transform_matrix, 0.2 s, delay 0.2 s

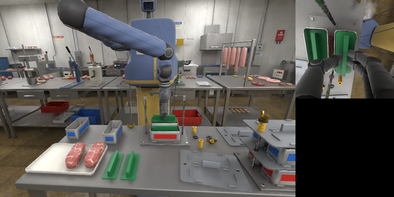R 450 134 113, -7 -1 -100, -99 -10 7, 7, tips 0 -15 176, 15 15 177, -15 14 177. Base. Camera 1257 167 485, -94 -15 -31, -15 99 -2
matrix: 0.096 -0.993 -0.067 0.450 -0.995 -0.096 -0.007 0.134 0.000 0.067 -0.998 0.113; gripper: 0.007; thumb: 0.000 -0.015 0.176; index: 0.015 0.015 0.177; middle: -0.015 0.014 0.177
base: 0.000 0.000 0.000

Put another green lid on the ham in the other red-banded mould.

matrix: 0.096 -0.993 -0.072 0.450 -0.995 -0.096 -0.002 0.134 -0.004 0.072 -0.997 0.102; gripper: 0.000; thumb: 0.000 -0.002 0.170; index: 0.015 0.005 0.173; middle: -0.015 0.004 0.174
